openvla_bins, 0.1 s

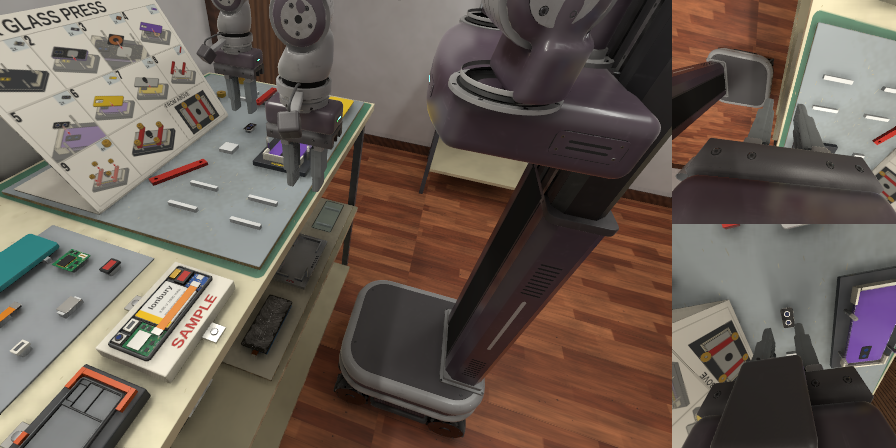R -216 -279 783, -6 73 68, 96 24 -17, 30. L -47 -72 521, -5 73 68, -95 -24 19, 30. Base. Camera 1253, 6 -73 -68

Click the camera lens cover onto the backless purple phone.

128 129 128 128 128 128 82 128 128 128 128 128 128 81 128 128 128
